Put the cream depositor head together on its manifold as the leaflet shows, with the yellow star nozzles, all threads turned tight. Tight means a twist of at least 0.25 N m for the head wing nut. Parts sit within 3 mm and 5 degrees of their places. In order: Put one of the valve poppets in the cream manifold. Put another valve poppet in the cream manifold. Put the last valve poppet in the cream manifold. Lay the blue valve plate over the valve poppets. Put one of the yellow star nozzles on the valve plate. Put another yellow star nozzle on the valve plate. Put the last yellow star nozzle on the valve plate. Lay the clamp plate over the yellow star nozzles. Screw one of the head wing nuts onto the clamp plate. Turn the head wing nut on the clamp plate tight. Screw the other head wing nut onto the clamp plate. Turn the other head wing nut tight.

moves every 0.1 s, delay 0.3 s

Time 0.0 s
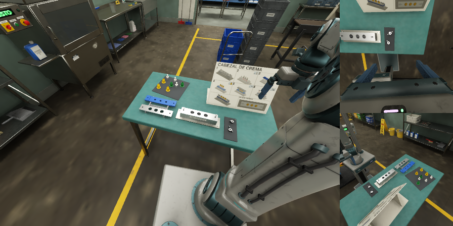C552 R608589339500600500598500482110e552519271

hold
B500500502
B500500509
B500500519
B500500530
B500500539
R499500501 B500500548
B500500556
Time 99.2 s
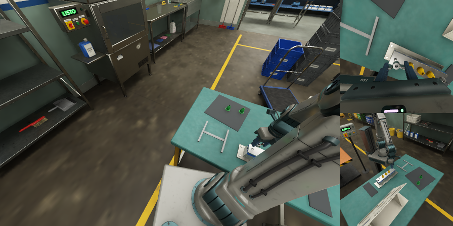C552 R608641312500600500600500500043e560520272

R499509500
R500508500
R500508500
R500507500
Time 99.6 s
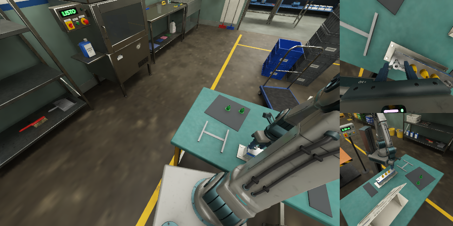C552 R606648311500600500600500500043e564522275

hold
hold
R500501500500523500500
R500501500500546500500
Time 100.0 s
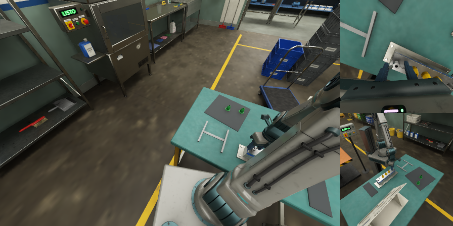C552 R606651311500600500600500500043e566522276

R500501500500558500500
R500501500500559500500
R500501500500559500500
R499501500500557500500
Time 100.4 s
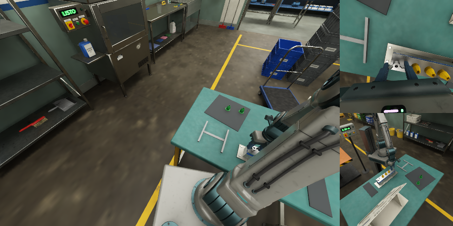C552 R607651311500600500592500461043e565522278

R499501500500544500500
R499501500500528500510
R499501500500514500509
hold
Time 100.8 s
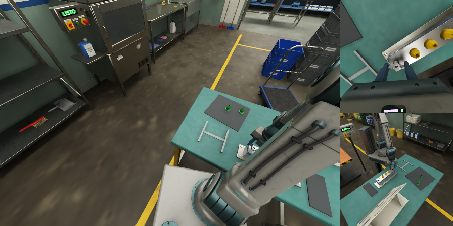C552 R607651311500600500537500407043e563523280

hold
hold
hold
R509497501
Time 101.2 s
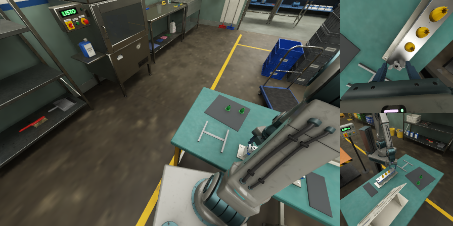C552 R606651311500600500520500402052e562523280

R517496504
R515497508
R505499510500499500500
R491499504500493500500
R480500496500487499500
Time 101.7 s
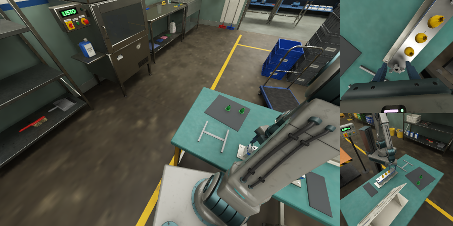C552 R611650313500600500520500402052e564523282

R469500495500484500500
R463500502500484500500
R471500515500484500500
R486500526500484500500
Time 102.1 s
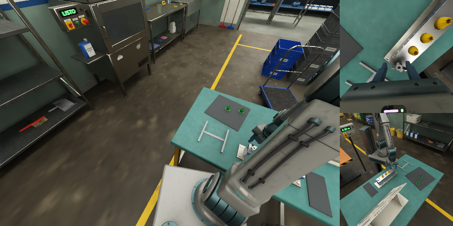C552 R604650313500600500534500406052e561522280

R507501528500484501500
R522501522500483501500
R529500505501483500500
R527500489501483500500
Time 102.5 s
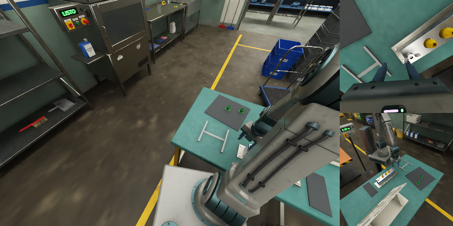C552 R598650321500600500554500416052e560522282

R512500472500484500500
R496500464500484499500
R479500468500484499500
R468500479500484500500
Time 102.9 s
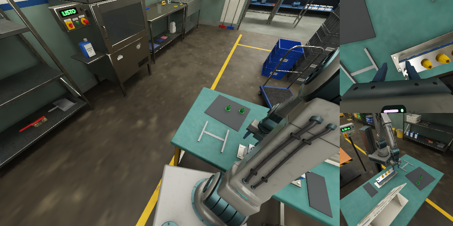C552 R607650318499600500572501431051e565524282

R469500499500484500500
R476500517499484500500
R492500527499483500500
R508500530500483501500
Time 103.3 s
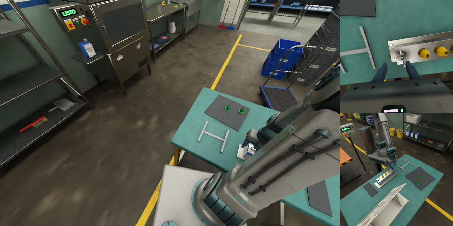C552 R597650310500600501586500449053e558521275

R522500519501483501500
R529500503500484500500
R524500480500484500500
R515500467500484500500
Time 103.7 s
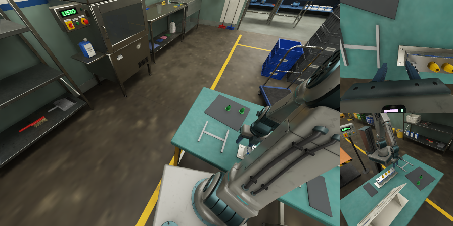C552 R598650319500600500596500471051e562522279

R497501461500484500500
R482500466500484500500
R472500484500484499500
R471500504500484500500
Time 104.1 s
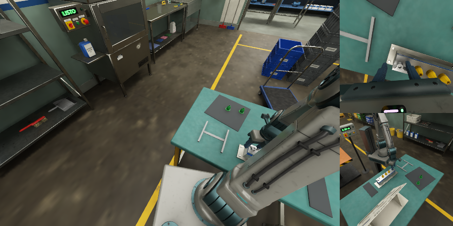C552 R604651309499600500600501494052e563522275

R481501521499484500500
R494500530499483500500
R511500527500483500500
R524500516501483501500
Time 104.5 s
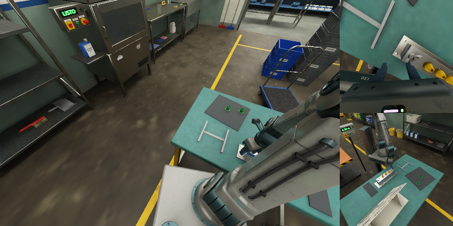C552 R594650308500600500599500516053e558520272

R531500494501484500500
R530500478501484500500
R516500465500484500500
R501500463500484500500
